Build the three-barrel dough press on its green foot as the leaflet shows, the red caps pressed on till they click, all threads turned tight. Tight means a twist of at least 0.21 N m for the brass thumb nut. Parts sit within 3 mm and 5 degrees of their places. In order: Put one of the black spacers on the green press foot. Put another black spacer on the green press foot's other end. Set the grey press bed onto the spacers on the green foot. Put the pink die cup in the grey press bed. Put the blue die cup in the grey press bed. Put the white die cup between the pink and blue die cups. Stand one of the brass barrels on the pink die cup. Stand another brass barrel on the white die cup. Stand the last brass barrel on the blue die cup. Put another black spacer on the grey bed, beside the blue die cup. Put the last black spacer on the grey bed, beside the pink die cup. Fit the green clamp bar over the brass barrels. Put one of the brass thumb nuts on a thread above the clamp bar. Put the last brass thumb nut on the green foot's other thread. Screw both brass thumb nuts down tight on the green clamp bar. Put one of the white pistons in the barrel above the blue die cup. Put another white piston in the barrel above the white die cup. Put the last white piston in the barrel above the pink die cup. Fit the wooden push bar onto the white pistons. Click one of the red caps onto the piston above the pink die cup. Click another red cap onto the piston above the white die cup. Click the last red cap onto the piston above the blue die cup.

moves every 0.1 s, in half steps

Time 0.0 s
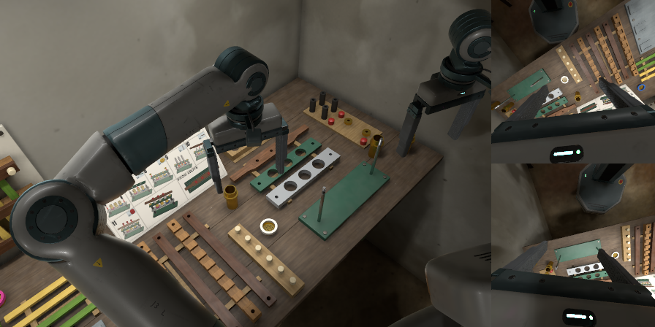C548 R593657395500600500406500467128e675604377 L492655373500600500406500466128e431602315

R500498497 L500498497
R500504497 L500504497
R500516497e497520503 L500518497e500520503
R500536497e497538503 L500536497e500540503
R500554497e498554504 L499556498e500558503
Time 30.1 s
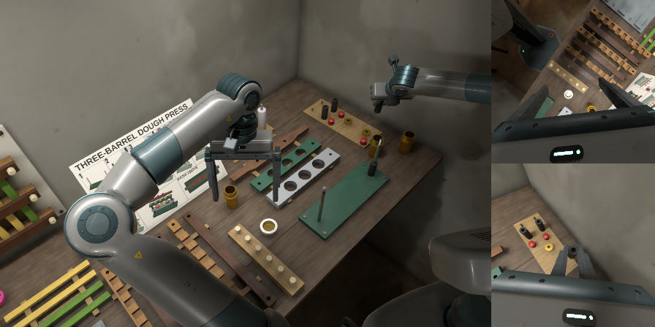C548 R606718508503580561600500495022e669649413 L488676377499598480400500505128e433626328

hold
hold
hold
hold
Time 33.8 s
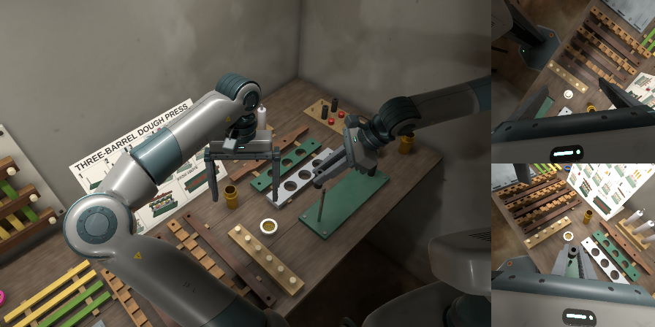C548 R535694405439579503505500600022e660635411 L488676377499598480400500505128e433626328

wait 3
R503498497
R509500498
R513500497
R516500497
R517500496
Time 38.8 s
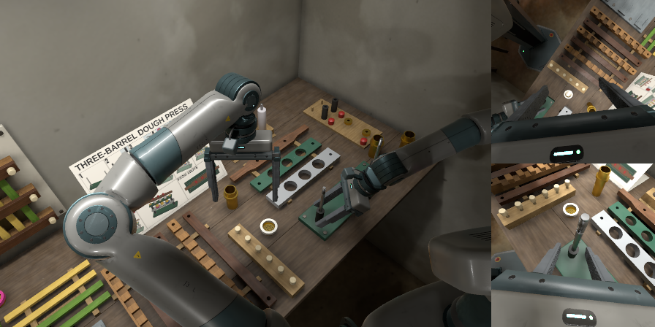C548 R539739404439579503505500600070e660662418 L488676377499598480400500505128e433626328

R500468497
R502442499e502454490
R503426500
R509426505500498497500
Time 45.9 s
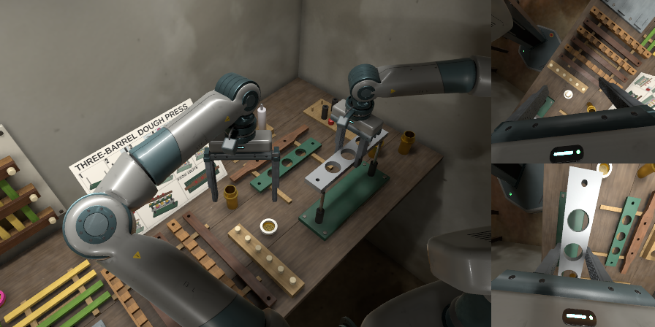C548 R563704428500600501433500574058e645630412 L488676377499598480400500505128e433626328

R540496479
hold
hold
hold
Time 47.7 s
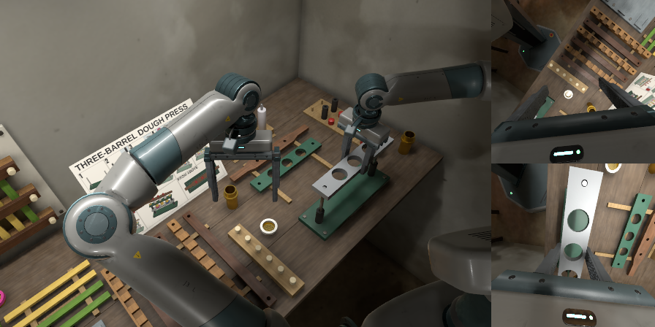C548 R567709427500600500433500574058e650632412 L488676377499598480400500505128e433626328

R502508499e495508504
R502508499e498508504
R502508499e497510505
R500508497e497510505
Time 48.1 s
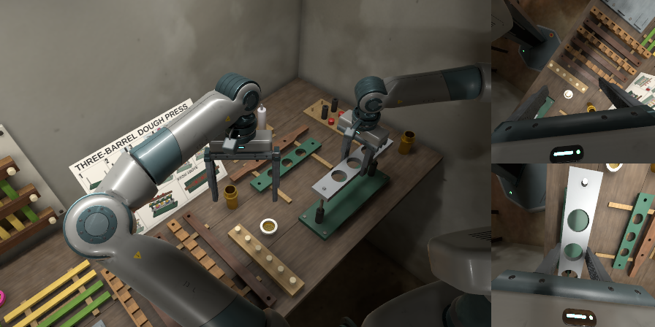C548 R566712427500600500433500575058e650634413 L488676377499598480400500505128e433626328

R500508497e497510505
R502494499e497504503
Re497504503
hold
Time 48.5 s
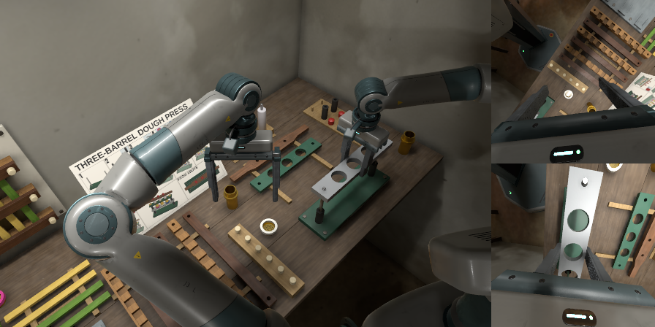C548 R566712427500600500433500575058e650634413 L488676377499598480400500505128e433626328

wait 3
R502494496
hold
R498496494
R498496494
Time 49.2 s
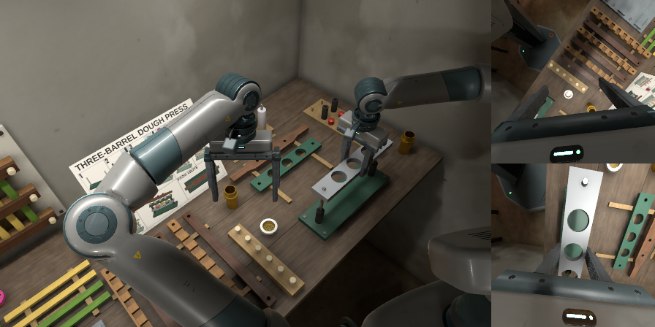C548 R566712427500600500433500575058e650634413 L488676377499598480400500505128e433626328

R500496494
R503496495
R505496496
R506494498
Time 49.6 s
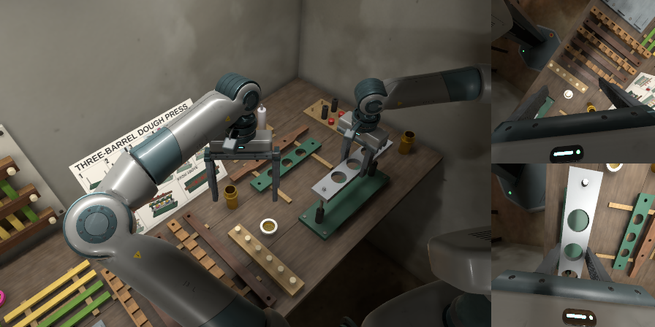C548 R566712426500600501433499575058e650634413 L488676377499598480400500505128e433626328

R506494500
hold
R504494502
R500496500
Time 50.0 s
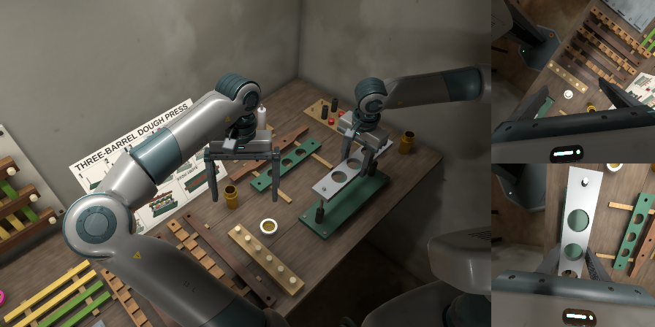C548 R567712427500600500433500575058e650634413 L488676377499598480400500505128e433626328

R497496500
hold
R499496496
R500496494
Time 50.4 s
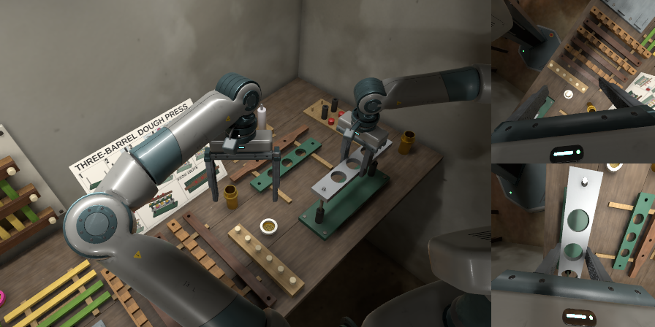C548 R566712427500600500433500575058e650635413 L488676377499598480400500505128e433626328

R502500496
R503504497
R503506497
R503504497
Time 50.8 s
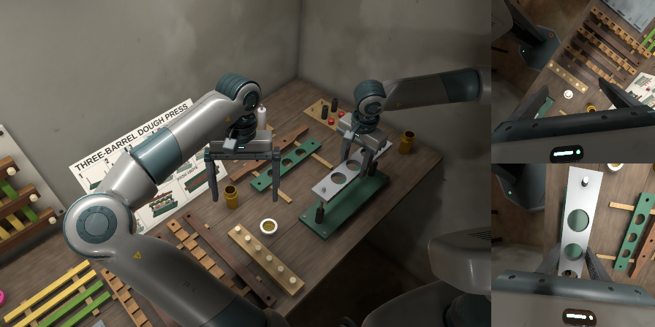C548 R566714427500600500433500575058e650635413 L488676377499598480400500505128e433626328

hold
hold
hold
R502522499
R502548499e493526511
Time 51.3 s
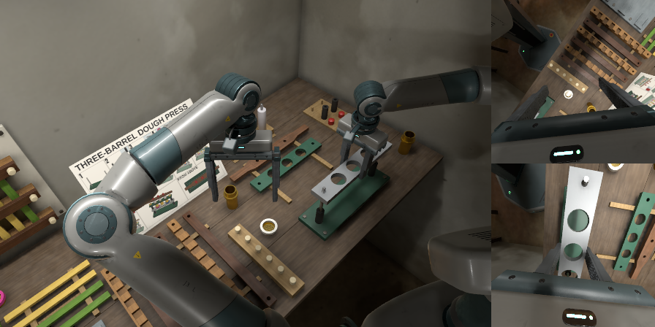C548 R566715427500600500433500575058e650636414 L488676377499598480400500505128e433626328

R502574499e493538516
R500584497e491544518
R503580497e491544518
R502568496e492540515
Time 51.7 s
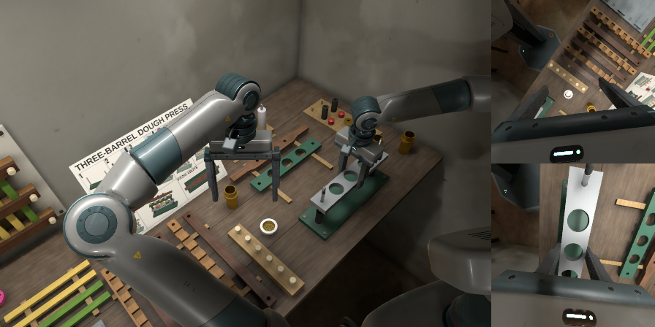C548 R566728427500600500433500575058e649642416 L488676377499598480400500505128e433626328

R502542496e495526509
Re497516505
R500502497
hold
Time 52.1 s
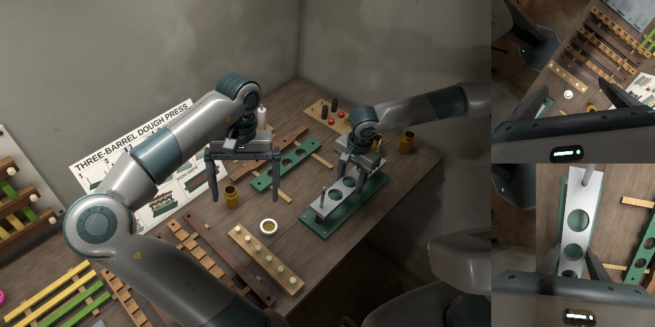C548 R566733427500600500433500574058e649645417 L488676377499598480400500505128e433626328

hold
R500504497500500500515 L482504494498486501460
L457512489497470500460
L429522484494450500466
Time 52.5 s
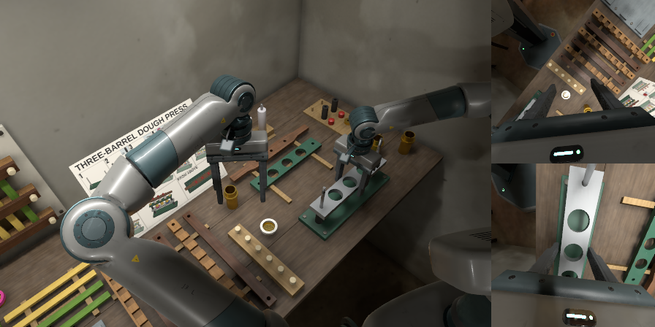C548 R567734426500600500433500574073e648645417 L485677376501598479400500496077e432627327

R502494499 L407530479493436498500e450538437
R502468499 L395534478493426498500
R503440500 L390534478493422498500
R503430510500502500500e505466488 L390534478493420498500
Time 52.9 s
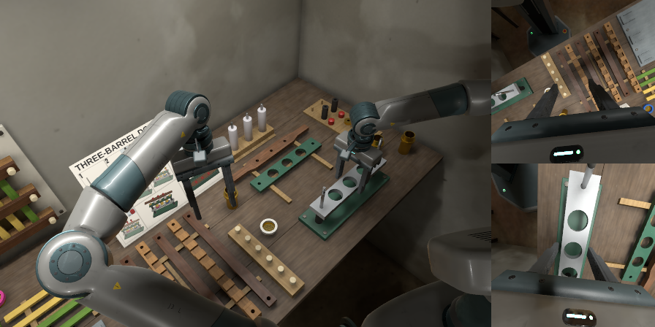C548 R566729427500600500433500574073e649644417 L468683373511597477410500457077e423634315

R506438529500506500500e502474490 L388536479492420496500
R511456566500512500500e497490497 L388536479493420495500
R518470605500520500500e493506504 L388536482493420495500
R528480639500526500500e489518509 L388536482495420494500
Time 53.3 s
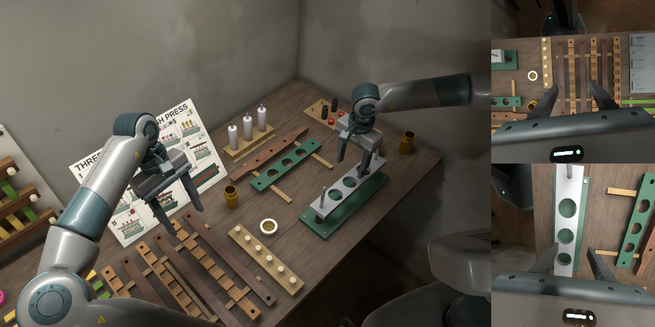C548 R568722438500600500439500579073e649641415 L450689370524595481437500422077e416643303

R543488657500530500500e486524512 L389536483495420494500
R561490663500532500500e486526512 L389536483495420494500
R578494659501534502500 L388534484498422494500
R601494648503536500500 L388534484498422494500
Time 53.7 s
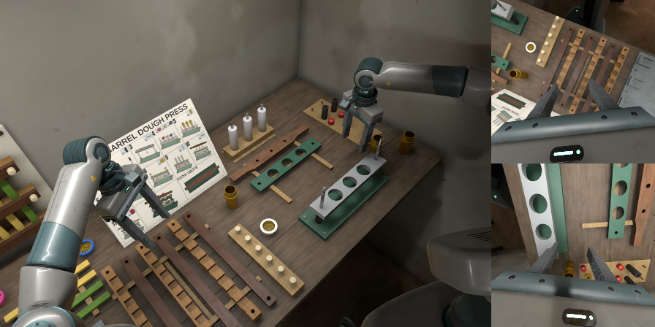C548 R576720463500600499454501589073e648644417 L431695367534594492477500403077e412651291

R620496634503536500500 L386534486499422493500
R636496618503534500500 L386536486499420493500
R643498602502532499500 L383536486500420494500
R632496583502528499500 L383536486502420493500e494534450
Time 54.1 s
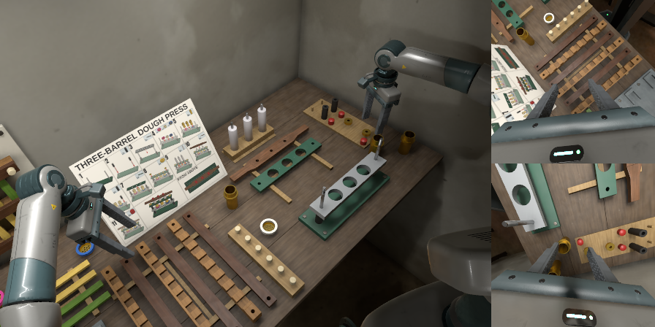C548 R597720482499600499471501596073e652649418 L413701365538592508521500402077e410659281

R610496562502524499500 L382534487502420493500
R573498538 L379534487503420495500
L379534487503420495500
R516500507 L378534488506420495500
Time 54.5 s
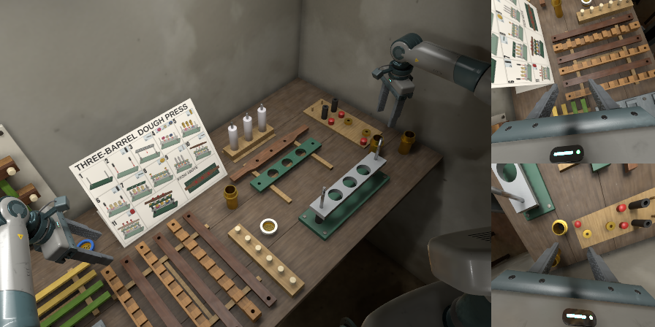C548 R608720489499600499479501598073e655651418 L393707363535590526561499421077e410664274

L376534486506420495500
L376534486507420496500
L375534485507420496500
L373534486507420499500
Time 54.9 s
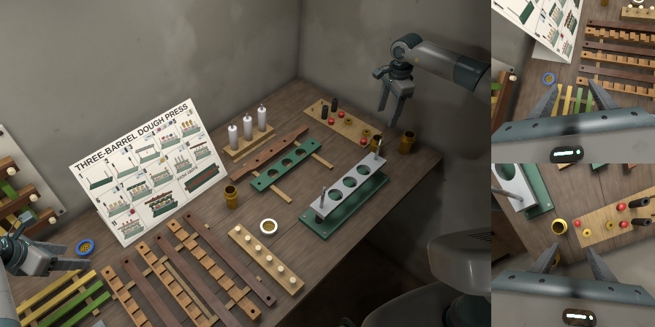C548 R608720489500600500479500598073e655651418 L373713361523588542589499454077e410669268

L372534485508420501500
L371534483508420501500
L371534483508418501500
L372534482510420502500
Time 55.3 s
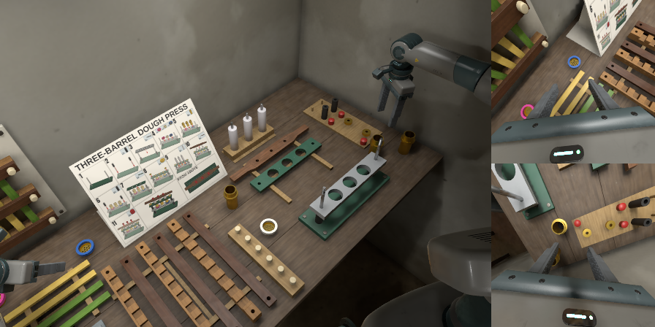C548 R608720489500600500479500598073e655651418 L352719359502586551600499497077e410673264

L371534480510420502500
L370534479508420504500
L369536477509418505500
L370538476508418506500
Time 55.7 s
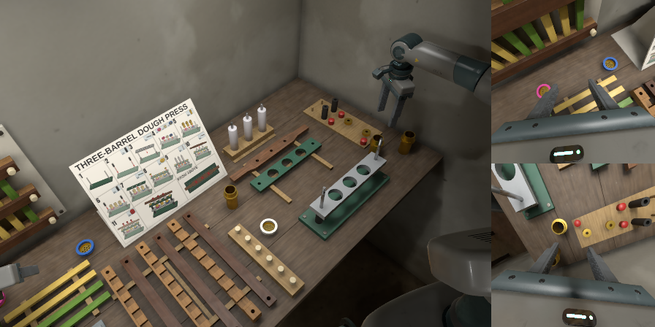C548 R608720489500600500479500598073e655651418 L331725355478584551591499541077e410674265

L370544473506420508500
L374550475506422508500e494488565
L383558476506428508500e493490579
L407560479504440507500
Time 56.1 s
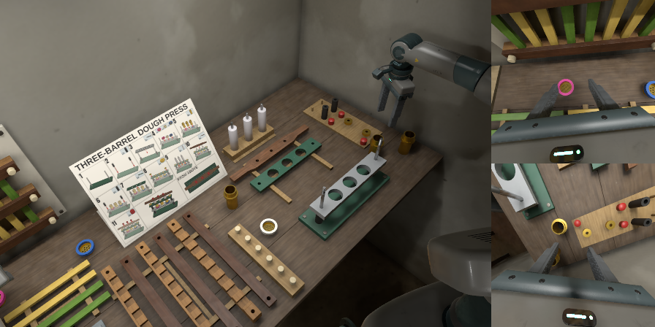C548 R608720489500600500479500598073e655651418 L311734351457581540567499575077e409673273

L433558486502458506500
L464540491501476504500
L485522497501488504500
hold
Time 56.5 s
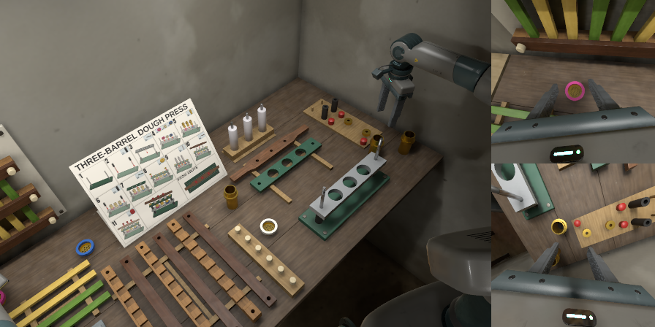C548 R608720489500600500479500598073e655651418 L304741349450580534555500583077e409673281

hold
hold
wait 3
L506494498
hold
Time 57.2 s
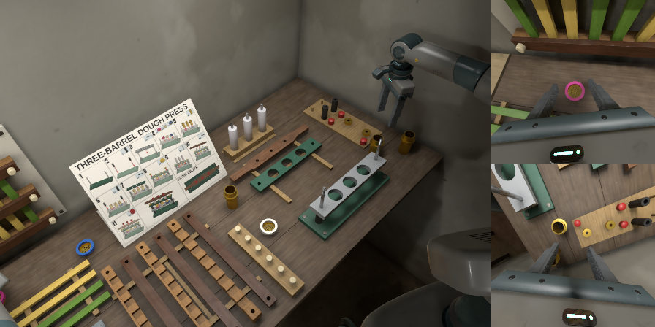C548 R608720489500600500479500598073e655651417 L304741350449580533555500584077e409673281

L507494496
L506494498
hold
hold
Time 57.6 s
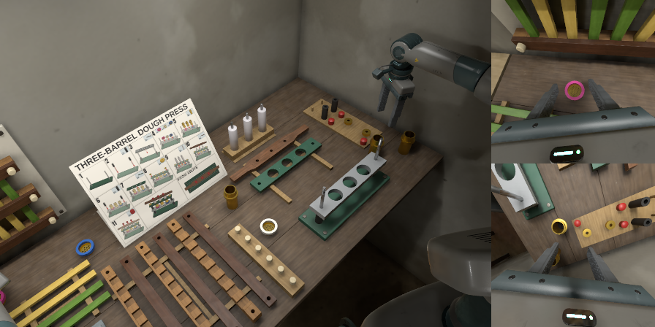C548 R608720489500600500479500598073e655651418 L305741349449580533555500584077e409673280

L504514499
L504530499
L503532497
L503520497
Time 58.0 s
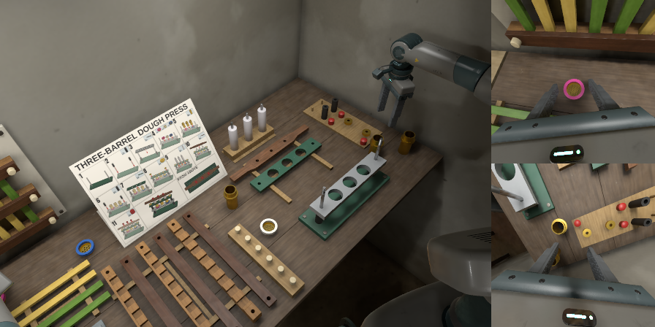C548 R608720489500600500479500598073e655651418 L305745349449580533555500584077e409674281

hold
hold
R503498497
hold
L503496497500500500460
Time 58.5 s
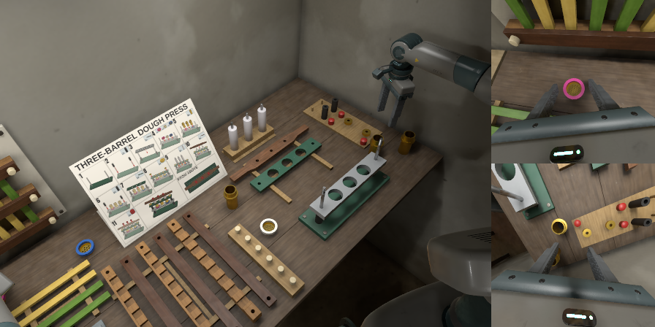C548 R608720489500600500479500598073e655651417 L305746349449579533555500584076e409675281

L504498499500500500460
L504496499500500500460
L504496499500500500490
L504494499500500500490
L502494499500500500490
L504482499
